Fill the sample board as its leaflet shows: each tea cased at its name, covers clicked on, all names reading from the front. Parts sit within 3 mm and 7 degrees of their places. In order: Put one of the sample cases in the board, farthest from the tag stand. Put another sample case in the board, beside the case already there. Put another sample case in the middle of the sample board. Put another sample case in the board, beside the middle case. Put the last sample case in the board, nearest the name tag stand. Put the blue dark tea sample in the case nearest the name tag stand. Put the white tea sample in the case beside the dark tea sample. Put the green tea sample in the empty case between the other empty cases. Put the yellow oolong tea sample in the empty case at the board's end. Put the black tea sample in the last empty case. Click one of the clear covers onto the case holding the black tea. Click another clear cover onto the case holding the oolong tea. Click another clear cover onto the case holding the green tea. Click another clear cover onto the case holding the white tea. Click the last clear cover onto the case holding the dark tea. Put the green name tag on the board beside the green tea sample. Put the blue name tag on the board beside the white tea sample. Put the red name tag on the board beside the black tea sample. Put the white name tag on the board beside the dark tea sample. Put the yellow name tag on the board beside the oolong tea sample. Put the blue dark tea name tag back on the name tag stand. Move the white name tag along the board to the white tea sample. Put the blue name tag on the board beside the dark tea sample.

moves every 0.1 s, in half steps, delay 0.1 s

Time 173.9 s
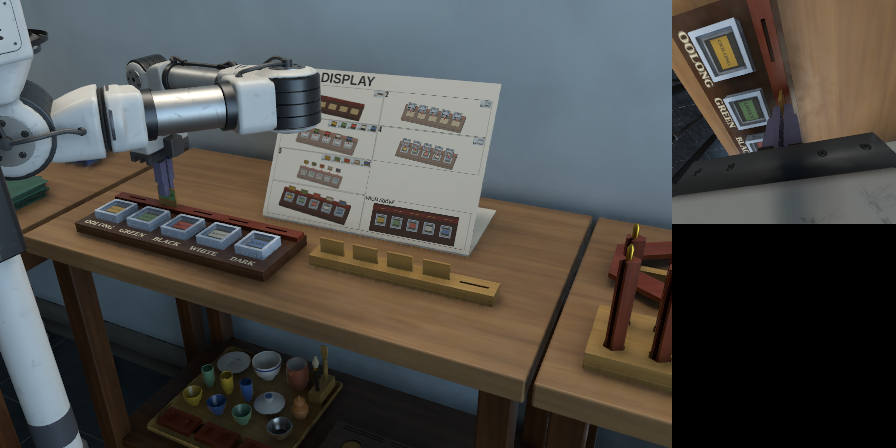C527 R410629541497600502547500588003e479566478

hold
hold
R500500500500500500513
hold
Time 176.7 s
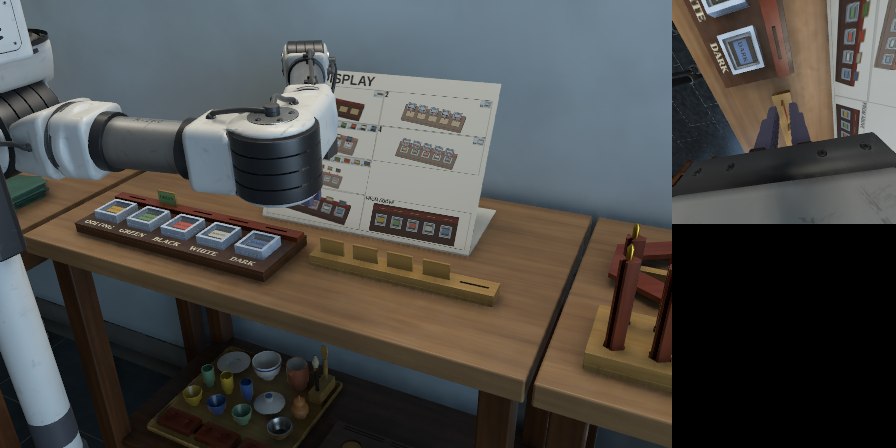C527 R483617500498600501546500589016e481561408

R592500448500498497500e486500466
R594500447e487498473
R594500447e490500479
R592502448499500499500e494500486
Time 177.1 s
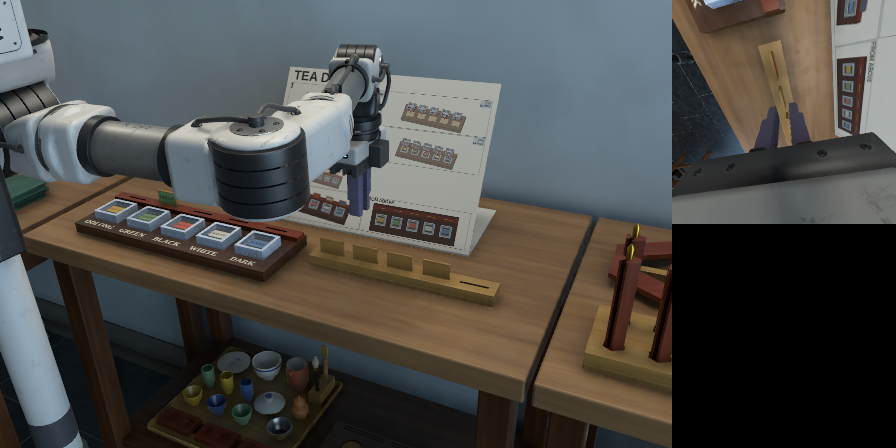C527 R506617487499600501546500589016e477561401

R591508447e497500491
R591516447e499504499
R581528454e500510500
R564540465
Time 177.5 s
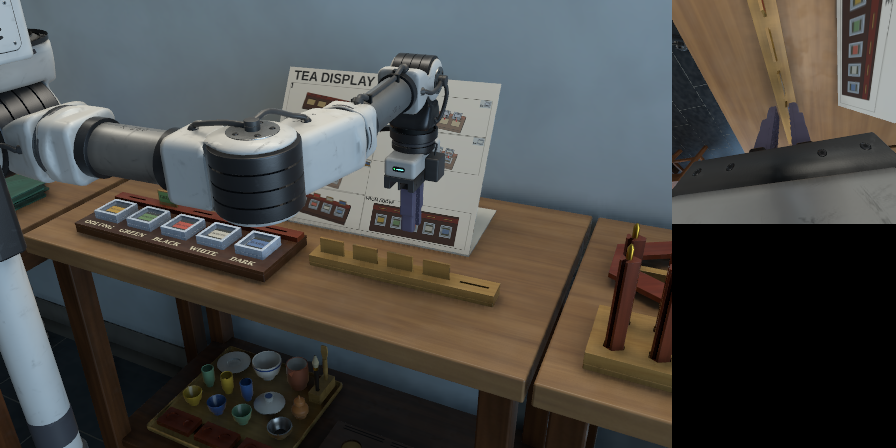C527 R525619476499600500546500589016e476562399

R541542479
R518532490500500497500
R506520497
hold
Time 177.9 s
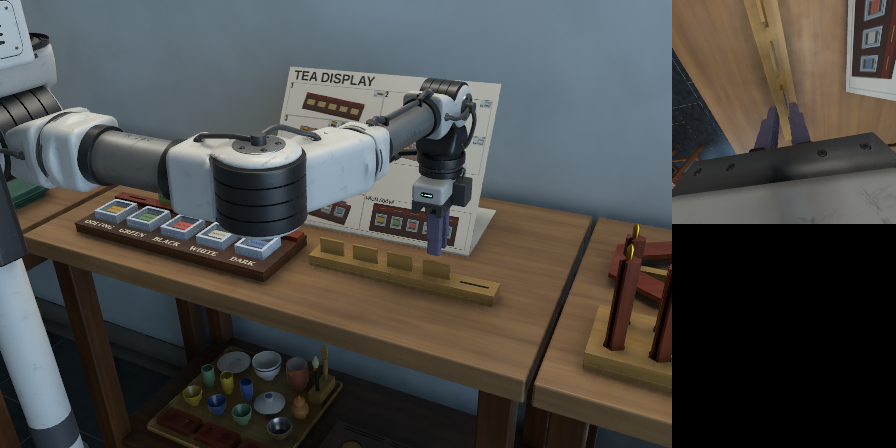C527 R533627472500600500545500589016e477566400

hold
hold
R499518501
R497536503
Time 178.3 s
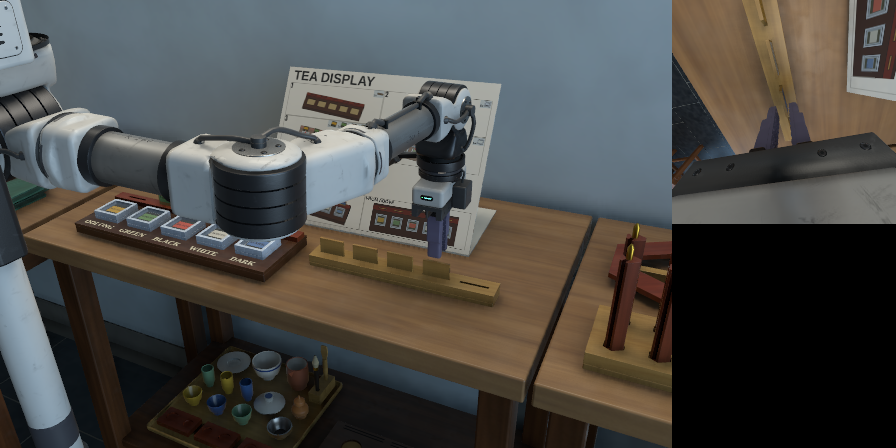C527 R533627472500600500546499589016e477566400

R499540501
R499530501
R500516500
hold
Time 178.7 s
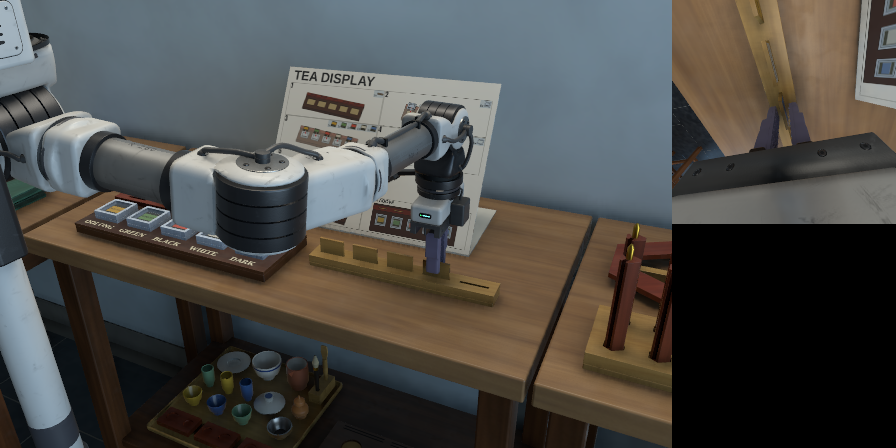C527 R533635472500600500546500589016e477570400

hold
hold
R500500500500500500484
hold
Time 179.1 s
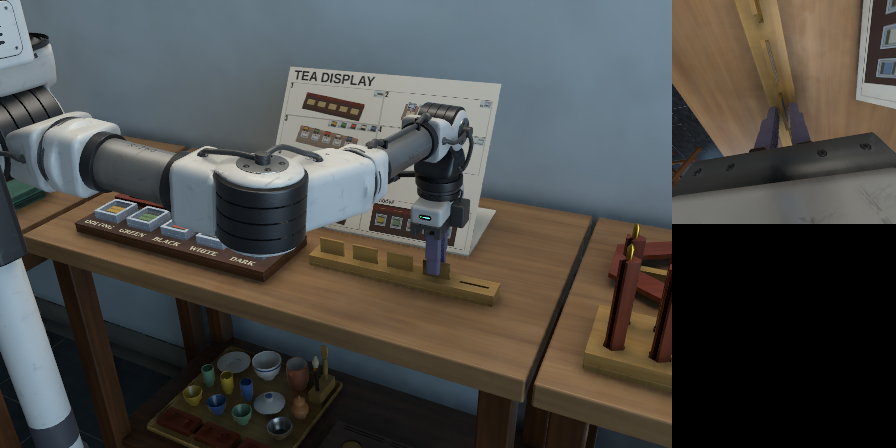C527 R533635472500600500546499589016e477571400

hold
hold
hold
hold
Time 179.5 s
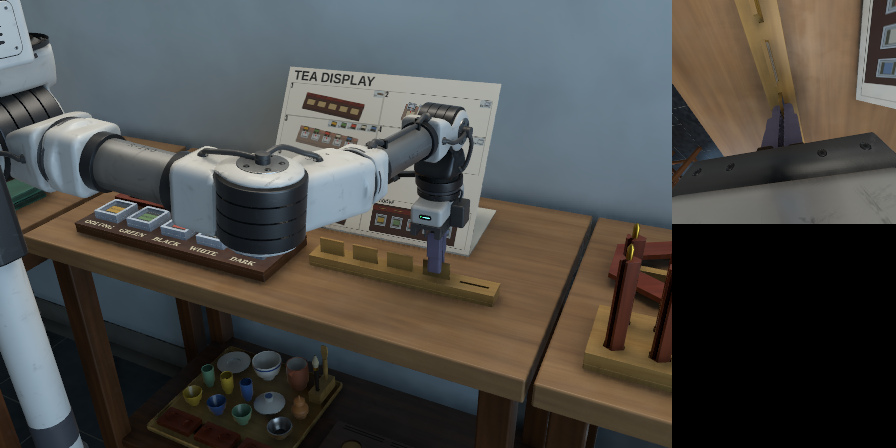C527 R533635472500600500546499589003e477571400

R500492500
R500476500
R500460500
R500448500e501470499
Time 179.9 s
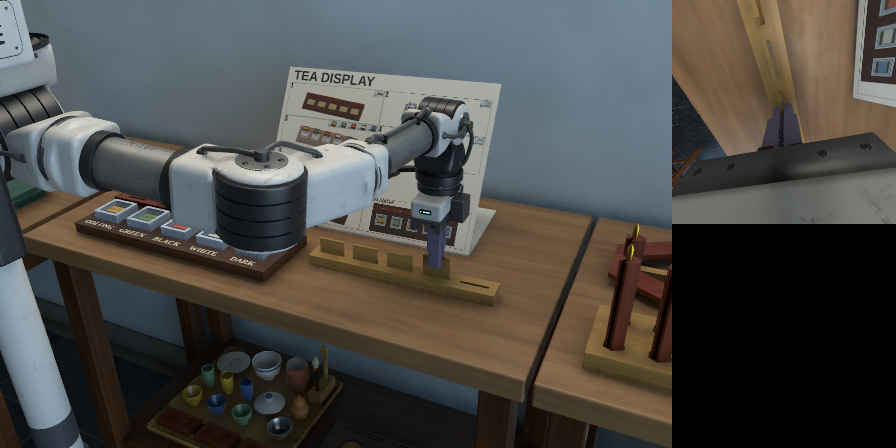C527 R533632472501600500546499589003e477570400

R491446506500514500500e501464499
R473450515500540500500
R453464527500562500500
R438476536499572501500
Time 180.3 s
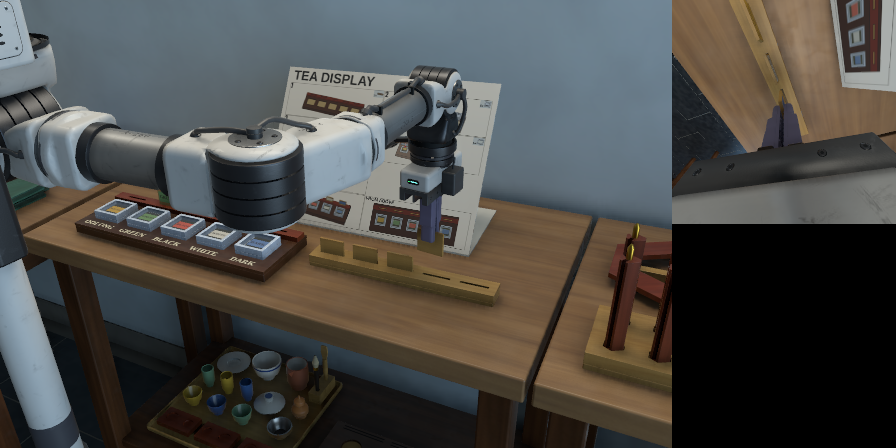C527 R529621474501600500562499578003e477564399

R428486543499576501500e501492501
R422494546500578500500e503492506
R421498545501578501500e504498507
R422500543501578501500e506500511
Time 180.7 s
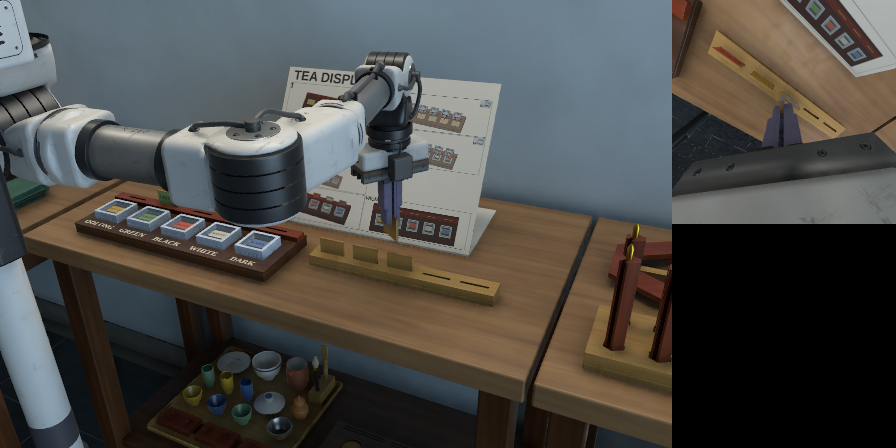C527 R513619483501600500594499533003e477562400

R423500545501576501500e508500517
R423500545500576500500e511500523
R423500545500578500500e513502527
R422500546501578501500e513496530
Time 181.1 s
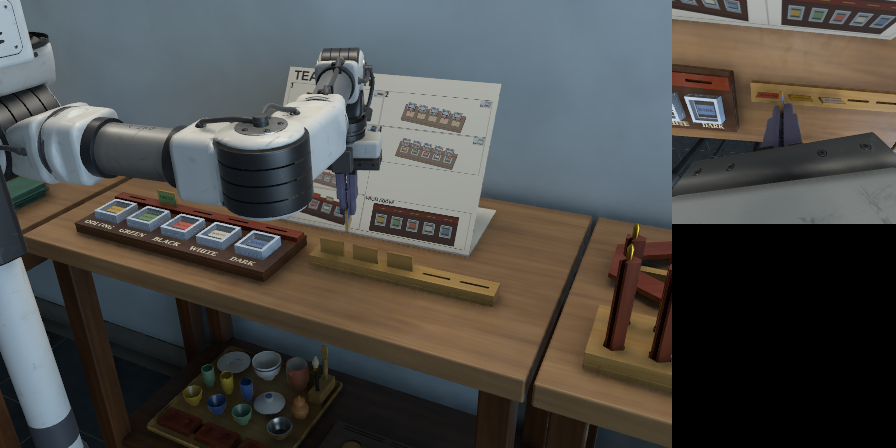C527 R496618493501600500597499477003e478562403

R422500546501578501500
R423500545501578501500
R423500545501578501500
R423500545500576500500e517496551
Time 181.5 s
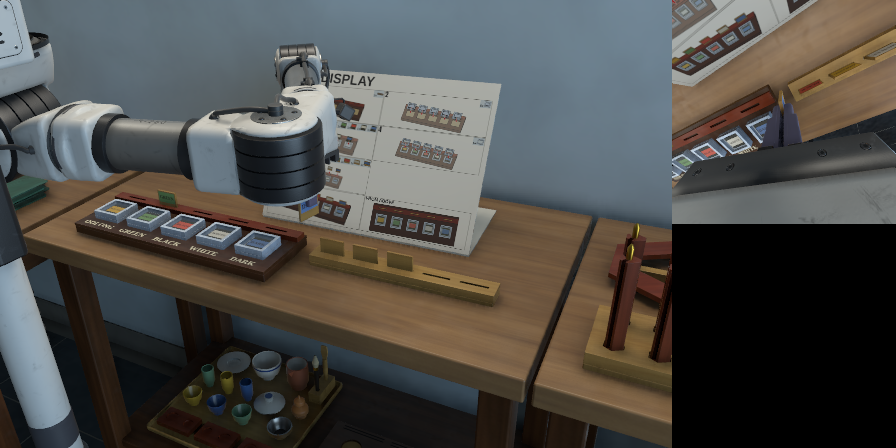C527 R482619501501600500574499433003e481561410

R422500543499576501500e517492557
R422502543501578501500e514496562
R423506545501578501500e514502559
R423510545500578500500e512504569
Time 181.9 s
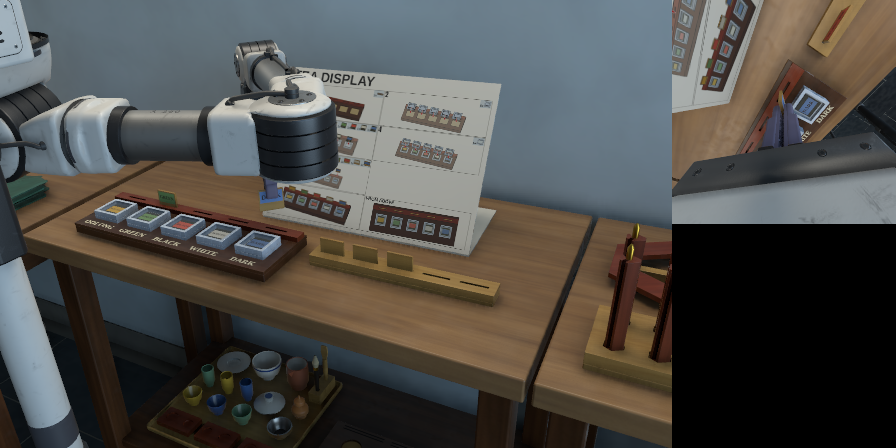C527 R465619511501600500527500404003e485561422

R429516542500574500500e510510569
R442524535500568500500e507512558
R459526524501558501500
R480522511501544501500
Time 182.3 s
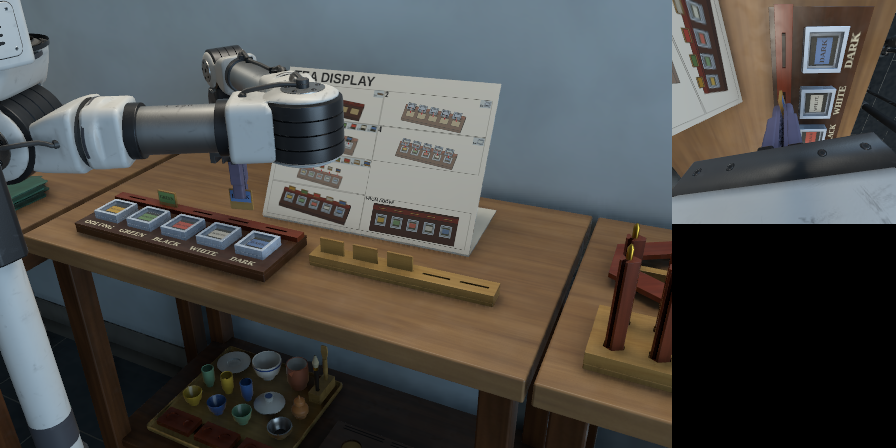C527 R449623520500600500468500405003e487562436

R493514504500528500500
hold
hold
hold
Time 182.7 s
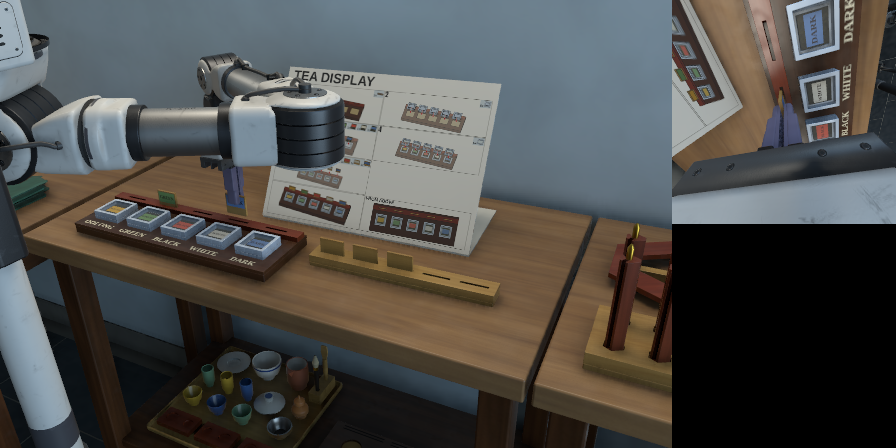C527 R447626521500600500452500412003e487564439

R500510500
R499520499
R499522499
R500518500
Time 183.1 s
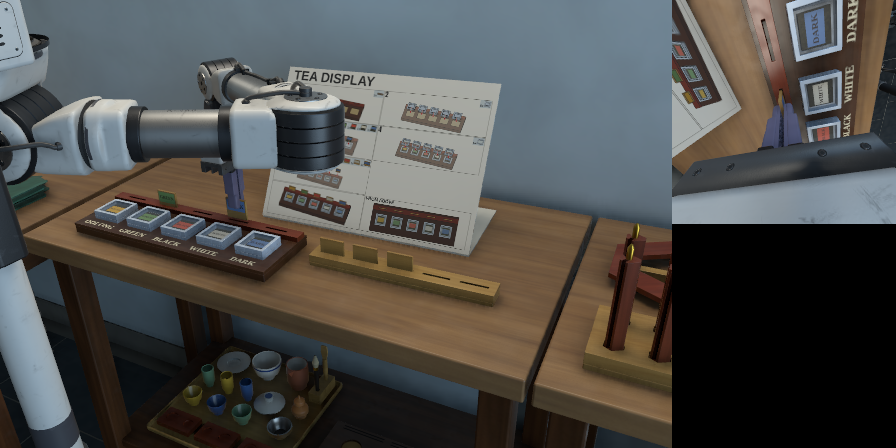C527 R447628521500600500453500412003e487566439

R500516500
R500514500501500499500
hold
hold
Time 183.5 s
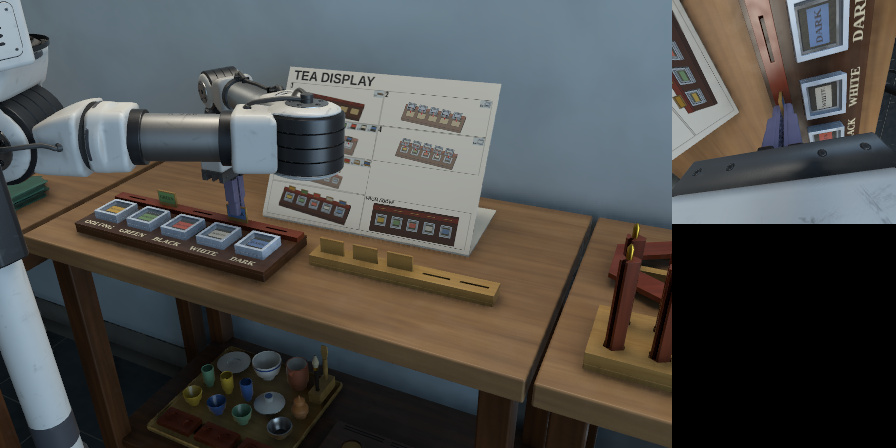C527 R447631521501600500453501412003e487568439

R501502499
hold
R500502500500500500513
hold
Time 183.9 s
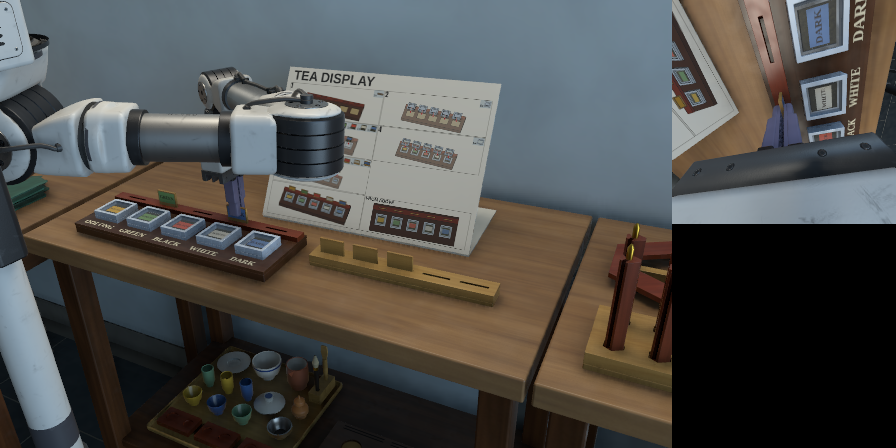C527 R447631521501600501453501412003e487568439

hold
hold
hold
hold
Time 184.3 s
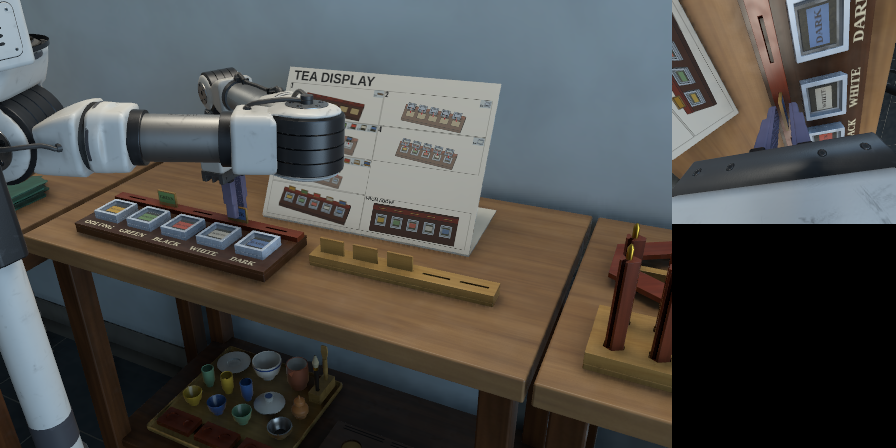C527 R447632521501600501453501412016e487568439

R500494500
R500466500
R504440499500502500500e501462496
R526438492500510500500
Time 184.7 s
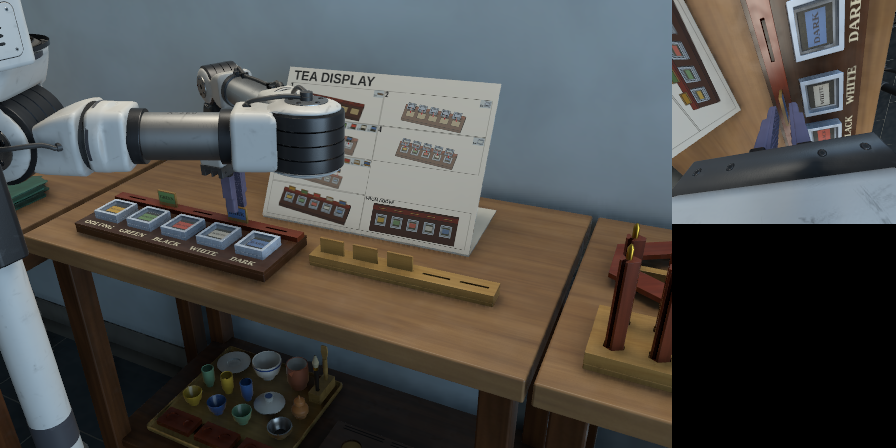C527 R447627521501600501453501412016e487567439

R550454482500520500500
R572474474500526500500
R585486467500528500500
R591492467500530500500e490494439
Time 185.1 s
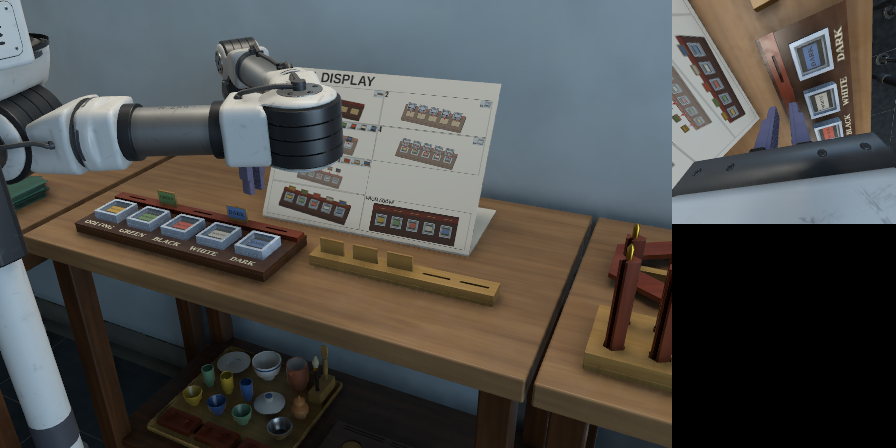C527 R459618516501600501440501420016e486561431

R592496465500528500500e489492446
R592500465500528500500
R591502464500530500500
R591502464499530499500
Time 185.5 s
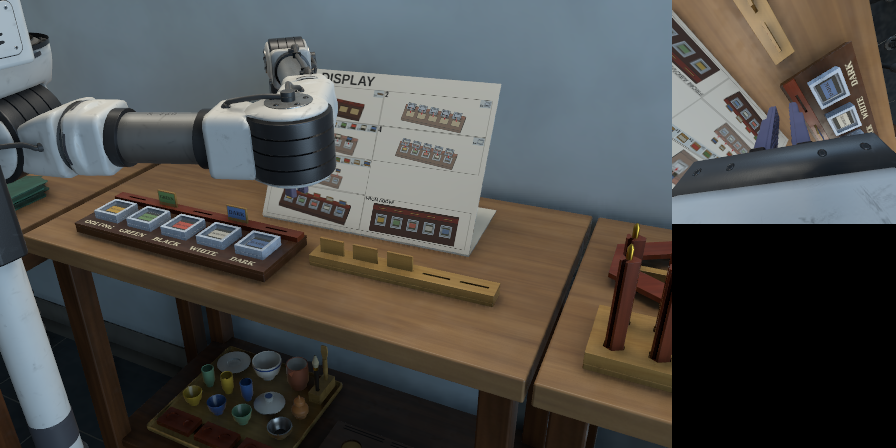C527 R479618509500600501424501435016e484561419

R592500465499528499500e492496474
R592504465500528500500e493498479
R589506465500528500500e493500479
R579512469500526500500e496504487
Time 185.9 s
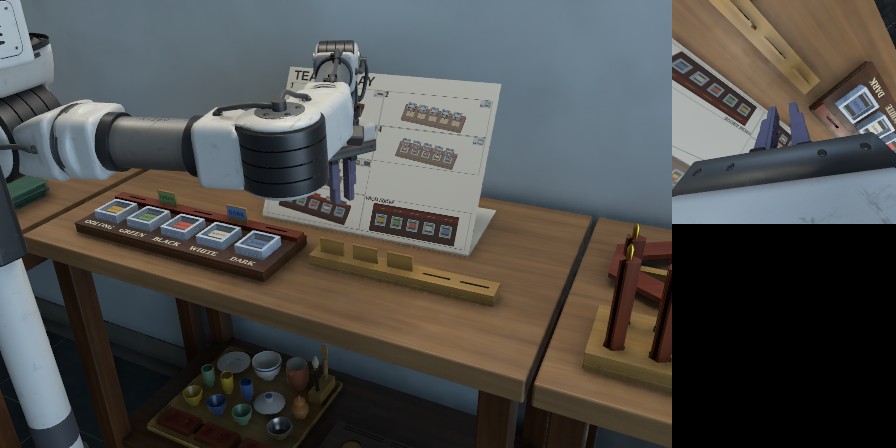C527 R499618502500600500412500453016e482561412

R565516475499524499500e499508496
R541516485499518499500e500506497
R521514493501512499500
R507510499501508499500
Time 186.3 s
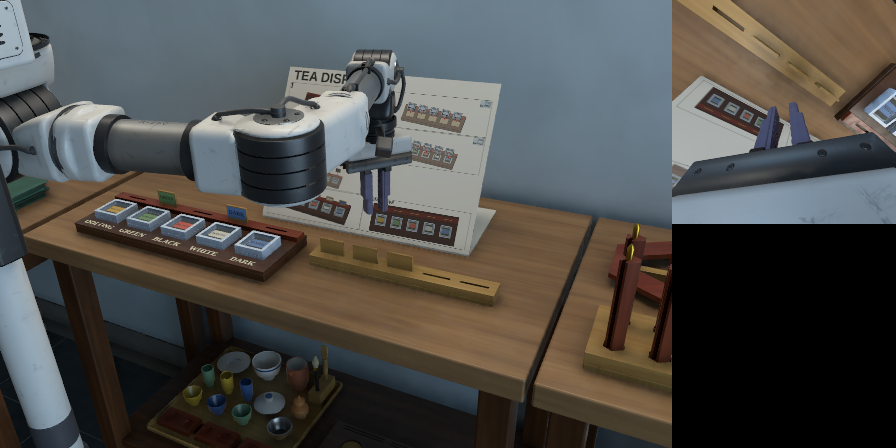C527 R510621497500600500406500467016e482562411

hold
hold
hold
R483502497500478500500
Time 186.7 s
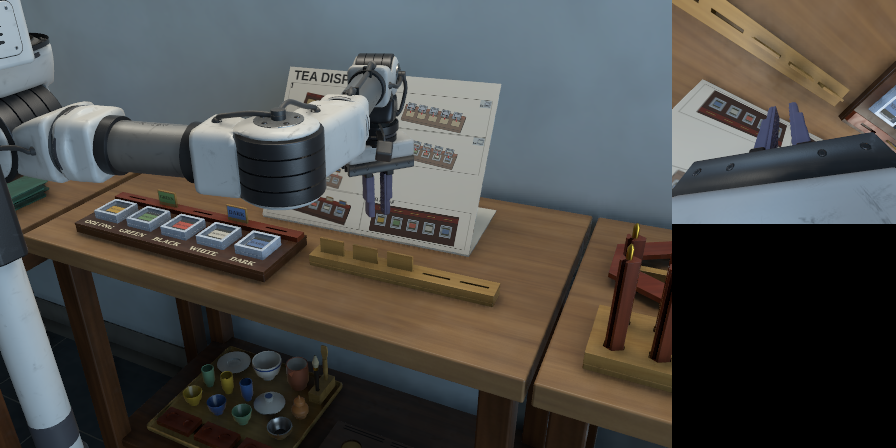C527 R511622497501600500405501469016e482563411

R463506491500456500500
R443510488500440500500e490504476
R432512486500434500500e489500474
R434514487500434500500e489504474
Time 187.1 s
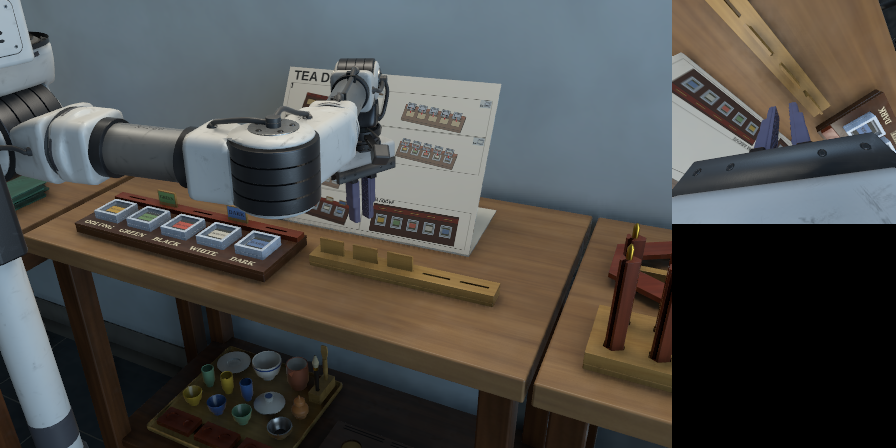C527 R502624495501600500420501439016e480564407

R443516488499440501500e492504480
R463516494499452501500
R480512497500468500500
R493506499500484500500
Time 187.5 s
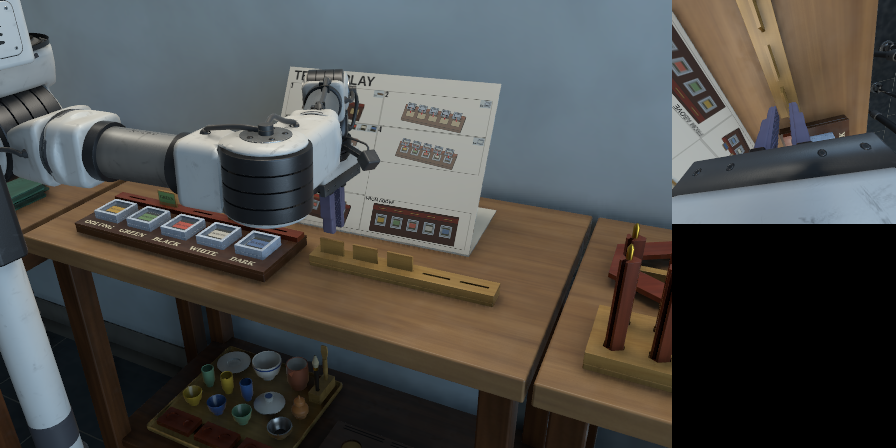C527 R492627493501600500451500413016e478564403

R499502499
hold
hold
R500518500
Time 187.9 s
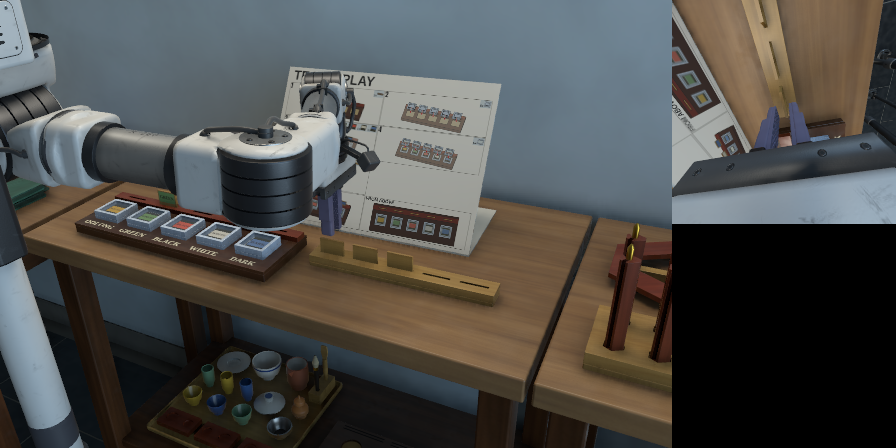C527 R491627493501600500454500411016e478565403

R500536500
R499540501
R500530500
R500516500
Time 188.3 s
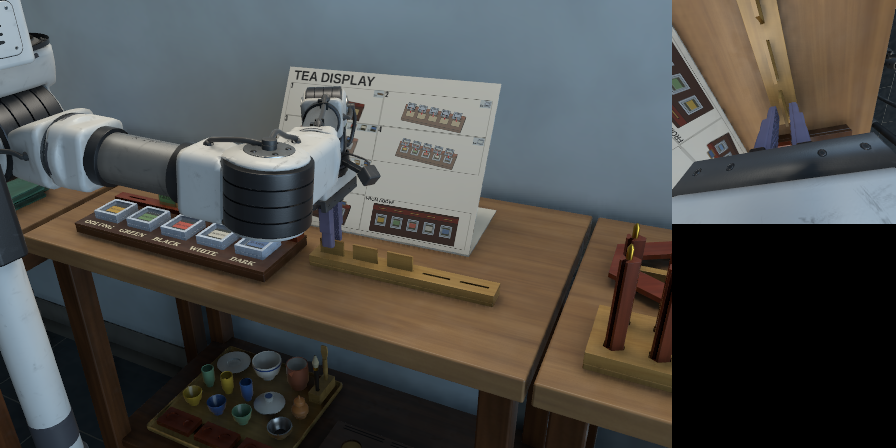C527 R491634493501600500454500411016e478568403

hold
hold
hold
R500500500500498500484
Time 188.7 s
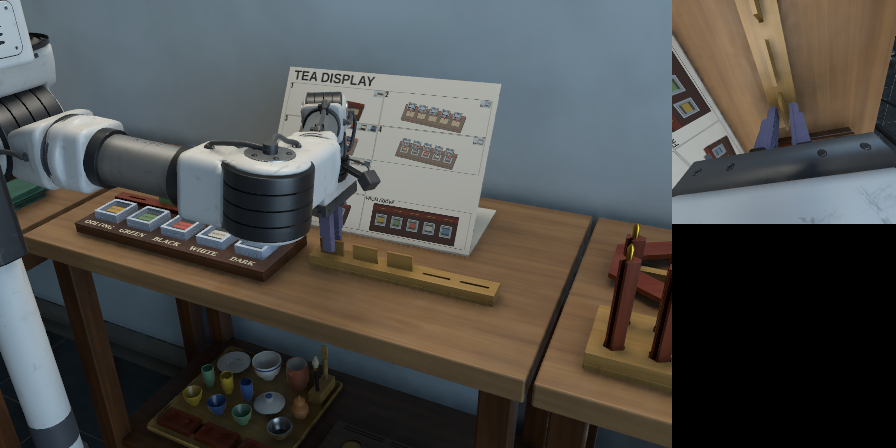C527 R491635493501600500454500411016e478569403

hold
hold
hold
hold
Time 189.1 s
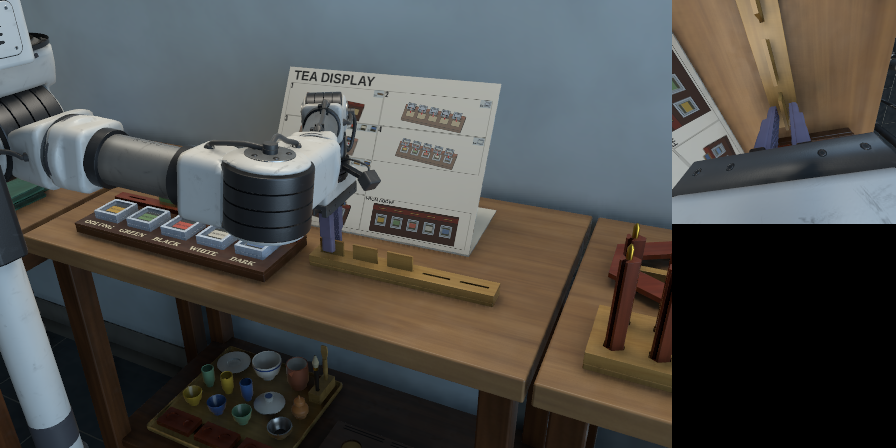C527 R491635493501600500455500411016e478569403

hold
hold
hold
hold
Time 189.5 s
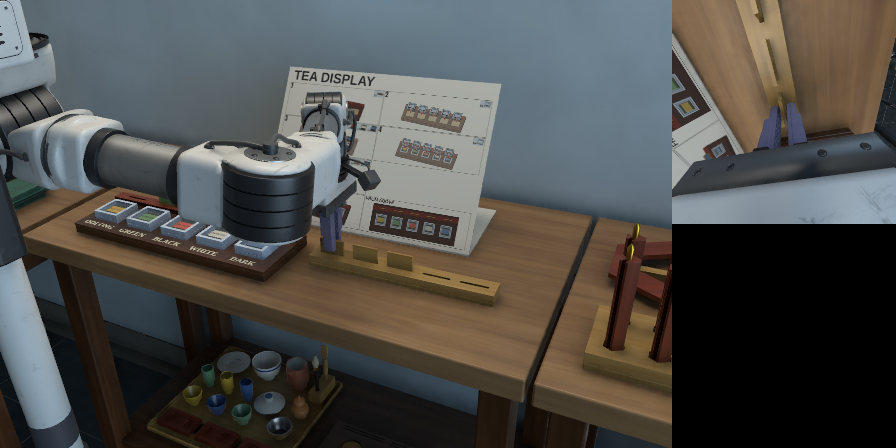C527 R491635493501600500455500411004e478569403

hold
R500492500
R500476500
R500458500e501472499
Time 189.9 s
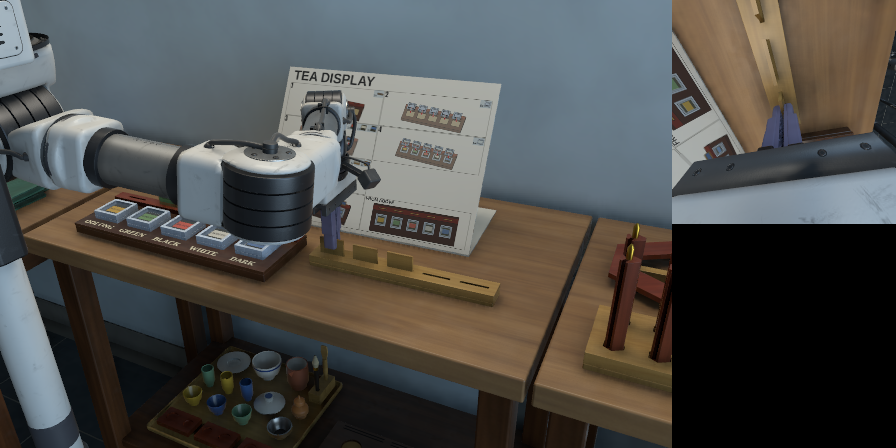C527 R491635493501600500455500411003e478569403

R500444500
R496438501500486500500
R489444506500460500500
R476452515500440500500
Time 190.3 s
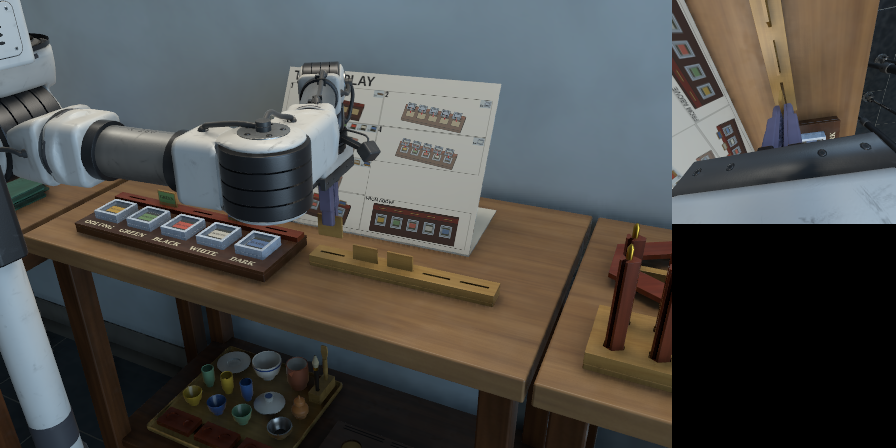C527 R491622493501600500462501407003e478563403

R459460527499430501500e510476521
R446470534499426501500e513480527
R440480536500424500500e514490537
R439488538500424500500e514496537
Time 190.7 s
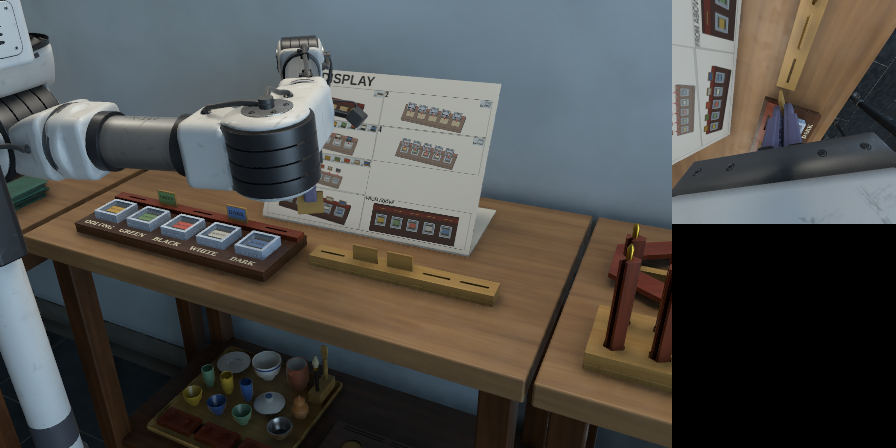C527 R481614499501600500514500401003e480559407

R439494538500424500500e515500544
R439498538500424503500e514504545
R438498539501426501500e514502548
R436502538500426500500e514508554
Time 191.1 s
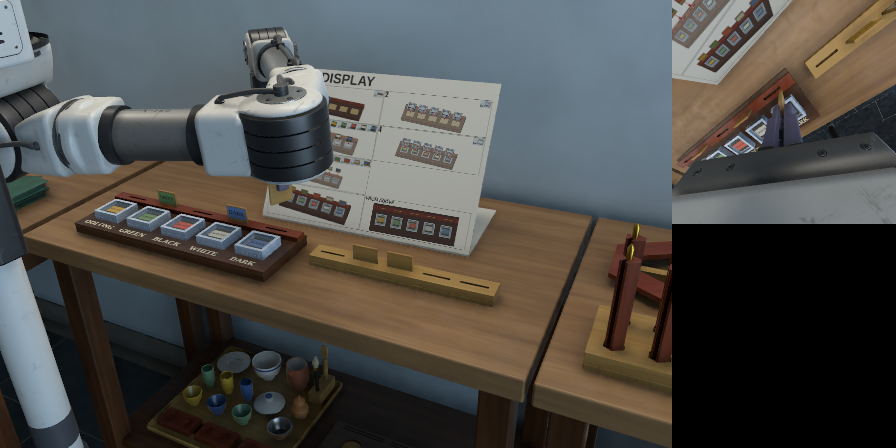C527 R468614507501600500565500424003e483558416

R438496539500424500500e512500561
R438502539499424501500e512502558
R438500539501426501500
R439500538501426501500
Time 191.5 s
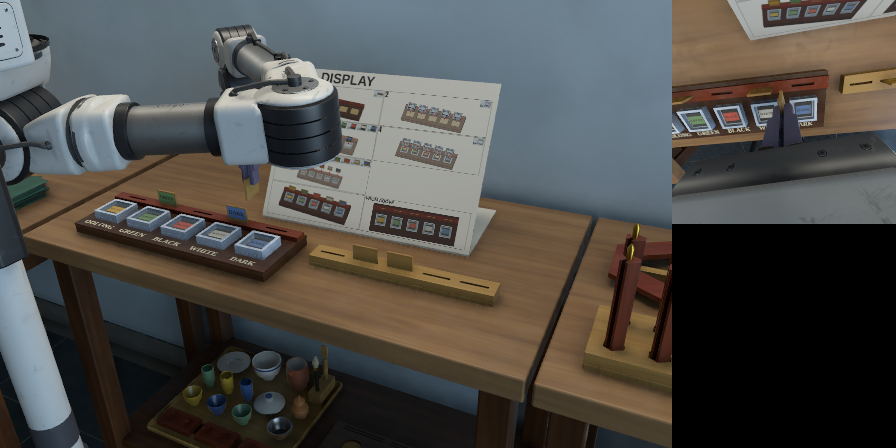C527 R455613515500600500595500470003e486559428

R439502538500424500500
R439508538500424500500e502502568
R439512538500426500500e498504572
R440518536500426500500e495508572
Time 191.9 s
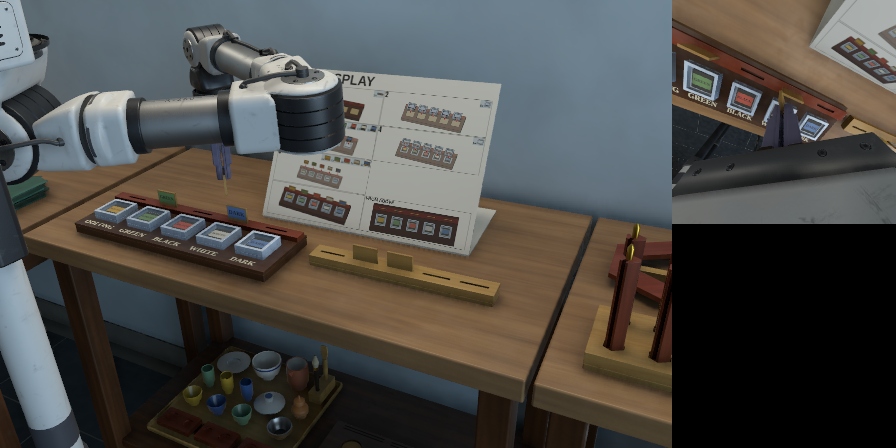C527 R441614523500600500597500526003e487560442

R443528534500426500500e493514569
R453536529501428501500
R466542520501432501500
R482536510500444500500
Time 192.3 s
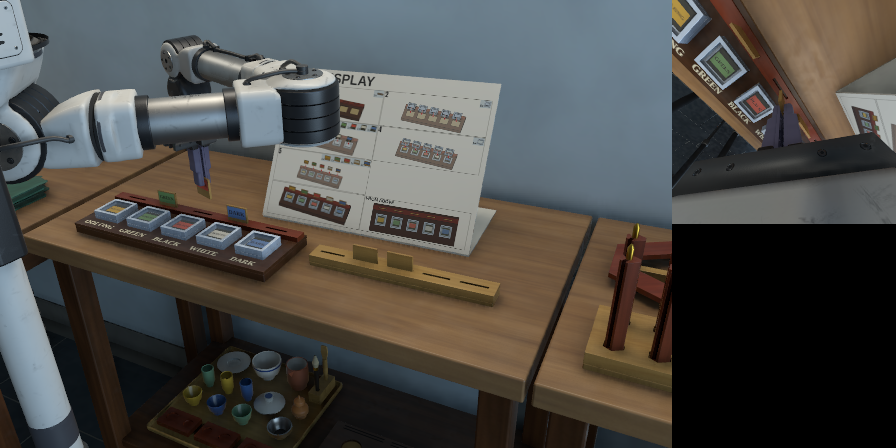C527 R430621530500600500570500572003e486563456

R493526504501458499500
R499514501500474500500e499498504
R500506500
R500500500500498500500
